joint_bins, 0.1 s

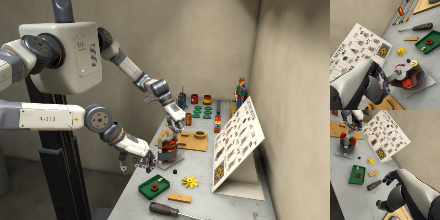R joints 40 82 -63 123 60 -41 19, 440 -304 195, -2 -2 -100, 87 50 -3, 54, tips 15 12 124, 24 82 126, 6 81 126, -10 40 66, -21 39 59. L joints 30 31 -54 112 22 -72 27, 493 66 134, 4 7 -100, -85 52 0, 0, tips 18 -35 106, 19 -56 108, 6 -44 68, -10 -40 61, -21 -40 55. Torso joints 905. Base. Camera 668 -846 644, -22 89 -39, 97 24 -1

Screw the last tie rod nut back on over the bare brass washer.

128 128 128 128 128 128 128 144 128 128 128 128 128 128 128 128 128 128 128 128 128 128 128 140 133 121 118 167 142 79 0 128 128 128 128 128 128 128 128 126 128 127 127 128 128 127 128 128 128 128
